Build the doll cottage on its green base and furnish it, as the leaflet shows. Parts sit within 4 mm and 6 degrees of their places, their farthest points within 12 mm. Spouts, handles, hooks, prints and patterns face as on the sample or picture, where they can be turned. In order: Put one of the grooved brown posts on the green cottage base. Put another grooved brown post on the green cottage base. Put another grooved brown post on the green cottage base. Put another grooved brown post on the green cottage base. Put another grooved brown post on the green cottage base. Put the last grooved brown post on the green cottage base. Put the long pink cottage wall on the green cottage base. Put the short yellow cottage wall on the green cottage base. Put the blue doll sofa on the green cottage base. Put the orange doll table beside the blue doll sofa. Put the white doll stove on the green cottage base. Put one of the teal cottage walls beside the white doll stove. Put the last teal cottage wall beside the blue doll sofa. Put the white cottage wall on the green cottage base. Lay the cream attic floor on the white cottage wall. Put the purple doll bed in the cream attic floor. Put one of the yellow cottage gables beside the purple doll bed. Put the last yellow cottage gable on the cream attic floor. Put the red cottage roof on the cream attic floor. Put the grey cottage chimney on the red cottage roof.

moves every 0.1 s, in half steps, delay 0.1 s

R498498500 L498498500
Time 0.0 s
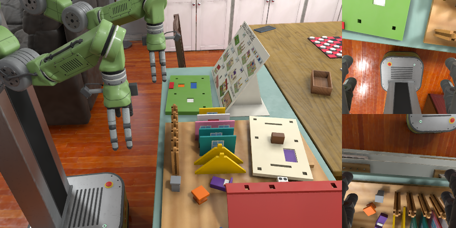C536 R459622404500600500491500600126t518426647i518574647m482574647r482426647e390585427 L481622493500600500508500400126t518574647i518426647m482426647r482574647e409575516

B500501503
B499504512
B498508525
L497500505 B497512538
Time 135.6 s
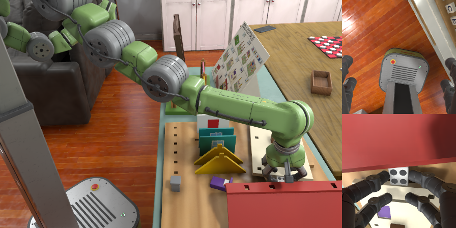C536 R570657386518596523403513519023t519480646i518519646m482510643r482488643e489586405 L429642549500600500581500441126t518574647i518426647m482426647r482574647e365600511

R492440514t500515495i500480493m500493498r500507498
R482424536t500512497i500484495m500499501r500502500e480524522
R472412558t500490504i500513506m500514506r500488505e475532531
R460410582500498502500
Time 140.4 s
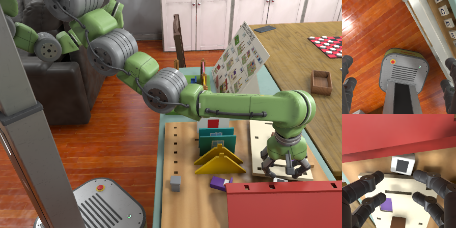C536 R570652386517597518403513520046t519468647i518531647m482531647r482469646e489596409 L437642547500600500581500441126t518574647i518426647m482426647r482574647e373600509

R496502501462514515500
R498500500458516518500
R496502501457516518500
R496502501457514518500
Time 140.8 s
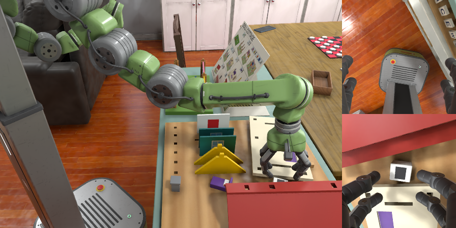C536 R569652385506599488404509527051t519466646i518533647m482534647r482466646e492596417 L437642547500600500581500441126t518574647i518426647m482426647r482574647e373600509

R498500500460514517500
R498500498466512516500
R496500499477508510500
R496500501487504506500
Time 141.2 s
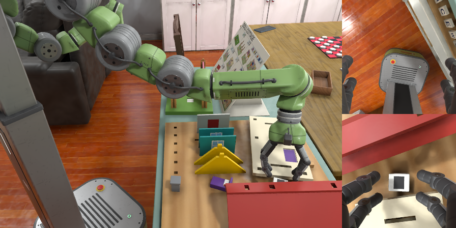C536 R568653384492592462406505534051t519466646i518534647m482534647r482466646e498592422 L437642547500600500581500441126t518574647i518426647m482426647r482574647e373600509

hold
hold
hold
hold
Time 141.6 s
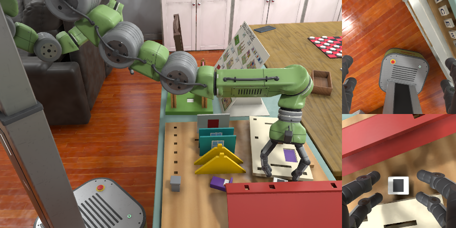C536 R568653384489590459407505535051t519466646i518534647m482534647r482466646e499591423 L437642547500600500581500441126t518574647i518426647m482426647r482574647e373600508

R498506498
R497514494
R496520491
R496524489
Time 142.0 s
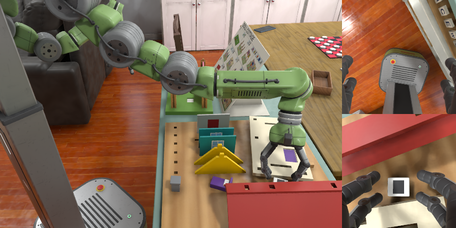C536 R568656383489590459407505535051t519466646i518534647m482534647r482466646e499591422 L437642547500600500581500441126t518574647i518426647m482426647r482574647e373600509

R494524489
R494520491
R495514493
R495508495
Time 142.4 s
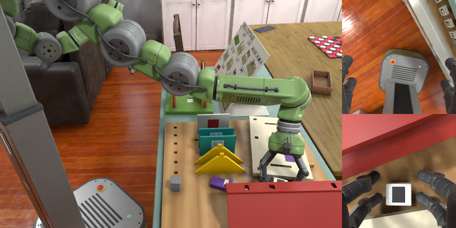C536 R568661381489590459407505535051t519466646i518534647m482534647r482466646e499591421 L437642547500600500581500441126t518574647i518426647m482426647r482574647e373600509

R497504496
hold
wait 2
Rt500505500i500495500m500495500r500505500
Rt500510500r500510500
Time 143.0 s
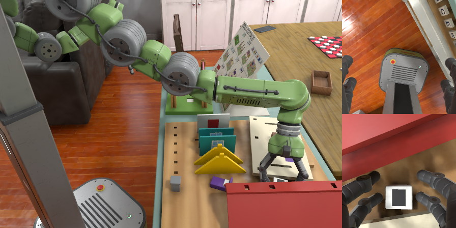C536 R568662381489591459407505535051t519466646i518533647m482534647r482466646e499591421 L437642547500600500581500441126t518574647i518426647m482426647r482574647e373600509

Rt500505500i500495500m500495500r500505500
Rt500505500i500495500m500495500r500505500
Ri500495500m500495500r500503500
Rt500503499i500496499m500496499r500504499
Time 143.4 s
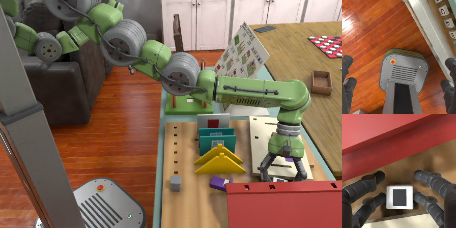C536 R568662381489591459407505535037t519474647i518527647m482528647r482473646e499591421 L437642547500600500581500441126t518574647i518426647m482426647r482574647e373600509

Rt500509497i500487496m500486496r500514496
Rt500515495i500479493m500477492r500524492
Rt500514495i500480492m500476491r500525491
Rt500493503i500508504m500498501r500501501
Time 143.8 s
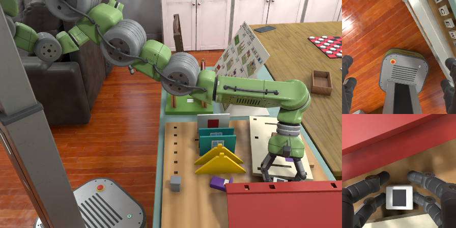C536 R568662381489591459407505535009t519486643i518512642m482526646r482476646e499591421 L437642547500600500581500441126t518574647i518426647m482426647r482574647e373600509

Ri500516506m500497501
hold
Rm500495499
Rm500495499r500503499
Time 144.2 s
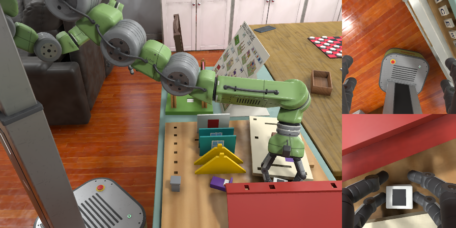C536 R568662381489591459407505535030t519477647i518523646m482527648r482473647e499591421 L437642547500600500581500441126t518574647i518426647m482426647r482574647e373600509

Rm500495499r500504499
Rm500494499r500505499
R496496501
R497490505m500494498r500506499
R499480506m500493498
R499464508
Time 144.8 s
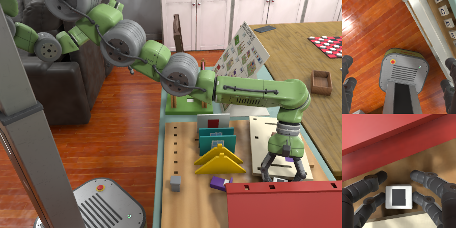C536 R568661381489591459406505535031t519476647i518524647m482526647r482473647e499591421 L437642547500600500581500441126t518574647i518426647m482426647r482574647e373600509

R497454509r500507498
R501444518m500493498r500508498
R503440526
R500438522500502500500m500492498r500509498
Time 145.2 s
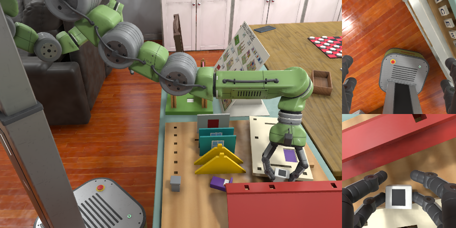C536 R568650384490591459406505535031t519476647i518524647m482526647r482474647e499591423 L437642547500600500581500441126t518574647i518426647m482426647r482574647e373600509

R492440512500506500500
R478440502500514502500
R459444495500524502500m500491498r500510498
R437450487500538500500r500510497
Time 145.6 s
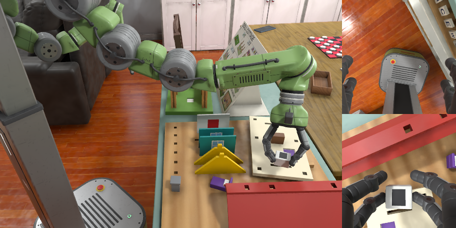C536 R566638387487591460409505542032t519476647i518524647m482526647r482474647e497589423 L437642547500600500581500441126t518574647i518426647m482426647r482574647e373600509

R418462484500550500500m500491497r500511497
R407478482500556502500m500490497
R401490481500560502500r500511497
R399498480500562502500m500489497
